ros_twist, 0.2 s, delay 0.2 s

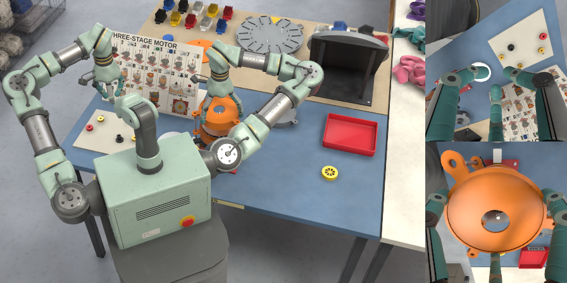R 338 -333 1051, 0 0 -100, 36 -93 0, 137, tips 0 -78 147, 67 36 147, -67 37 147. L 485 7 1109, 0 0 -100, 62 78 0, 26, tips 0 21 147, 18 -11 146, -18 -11 146. Base. Camera -786 151 2211, 63 -26 -74, -38 -92 0

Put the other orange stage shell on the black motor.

right_twist: {linear: {x: -0.002, y: -0.002, z: -0.007}, angular: {x: 0.00, y: 0.00, z: 0.00}}
right_gripper: {position: 0.123}
right_thumb: {thumb_x: 0.000, thumb_y: 0.000, thumb_z: 0.000}
right_index: {index_x: 0.000, index_y: 0.000, index_z: 0.000}
right_middle: {middle_x: 0.000, middle_y: 0.000, middle_z: 0.000}
left_twist: {linear: {x: 0.000, y: 0.000, z: 0.000}, angular: {x: 0.00, y: 0.00, z: 0.00}}
left_gripper: {position: 0.026}
left_thumb: {thumb_x: 0.000, thumb_y: 0.000, thumb_z: 0.000}
left_index: {index_x: 0.000, index_y: 0.000, index_z: 0.000}
left_middle: {middle_x: 0.000, middle_y: 0.000, middle_z: 0.000}
cmd_vel: {linear: {x: 0.000, y: 0.000}, angular: {z: 0.00}}
